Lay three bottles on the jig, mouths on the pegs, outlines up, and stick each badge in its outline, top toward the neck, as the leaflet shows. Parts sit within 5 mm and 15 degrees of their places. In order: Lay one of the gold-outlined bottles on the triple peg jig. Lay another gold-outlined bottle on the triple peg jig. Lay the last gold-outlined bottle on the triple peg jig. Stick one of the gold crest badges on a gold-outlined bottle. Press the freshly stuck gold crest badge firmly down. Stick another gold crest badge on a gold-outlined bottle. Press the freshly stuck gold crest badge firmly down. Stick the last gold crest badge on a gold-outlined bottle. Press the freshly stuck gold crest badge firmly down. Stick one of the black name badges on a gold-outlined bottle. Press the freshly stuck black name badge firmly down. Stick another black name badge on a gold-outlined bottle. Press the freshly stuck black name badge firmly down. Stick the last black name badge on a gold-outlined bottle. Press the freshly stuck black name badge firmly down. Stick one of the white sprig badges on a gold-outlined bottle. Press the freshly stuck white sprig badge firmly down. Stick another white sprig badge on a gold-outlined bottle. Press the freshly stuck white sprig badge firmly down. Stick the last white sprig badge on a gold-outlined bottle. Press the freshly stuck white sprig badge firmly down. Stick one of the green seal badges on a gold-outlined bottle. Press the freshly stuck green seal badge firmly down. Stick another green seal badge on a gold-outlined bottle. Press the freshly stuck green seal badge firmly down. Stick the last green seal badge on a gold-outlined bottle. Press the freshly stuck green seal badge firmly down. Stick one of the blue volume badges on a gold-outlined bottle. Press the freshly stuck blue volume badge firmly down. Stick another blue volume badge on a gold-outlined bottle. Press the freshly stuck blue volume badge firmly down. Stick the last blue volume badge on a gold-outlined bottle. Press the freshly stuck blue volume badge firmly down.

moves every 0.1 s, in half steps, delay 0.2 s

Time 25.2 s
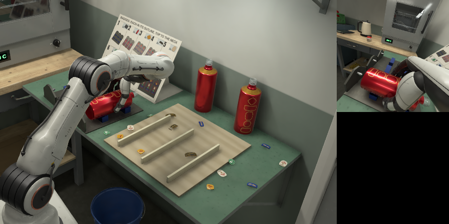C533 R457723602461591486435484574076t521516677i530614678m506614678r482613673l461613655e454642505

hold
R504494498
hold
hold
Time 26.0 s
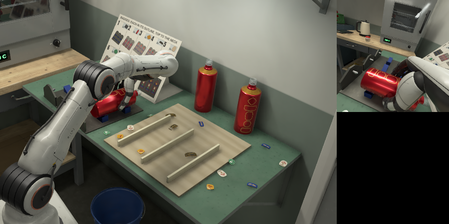C533 R461722605461591486435484574076t521516677i530614678m506614678r482613673l461613655e456646508

R501390488502556499500
R501394488500560500500
R500402491502560499500
R500406491502564499500
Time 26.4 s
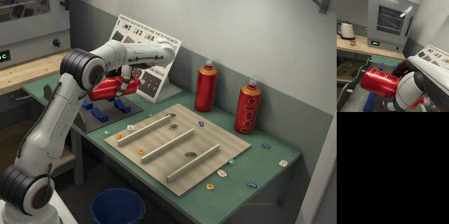C533 R460703605459591498459484590076t521516677i530614678m506614678r482613673l461613655e449630494

R499416489501562497500
R498424492501560497500
R497432493499554498500
R497440493499550498500
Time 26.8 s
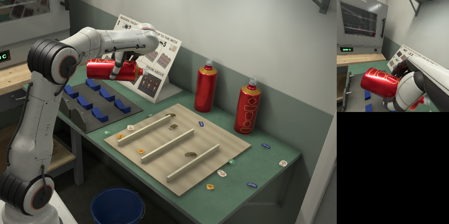C533 R461684605462591517505484599076t521516677i530614678m506614678r482613673l461613655e434616474

R499448494501544497500
R497452495501540497500
R497456495501536497500
R498458496501534497500
